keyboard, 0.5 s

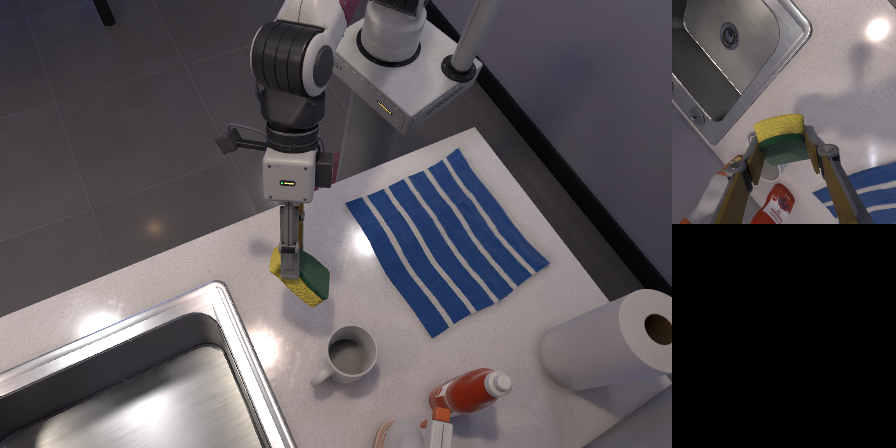R -7 609 247, 3 88 -47, 8 47 88, 47. Camera 780, 8 89 44, 100 -9 0

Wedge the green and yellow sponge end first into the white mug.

> d24 r33 s27 k1 q12 j16 x2
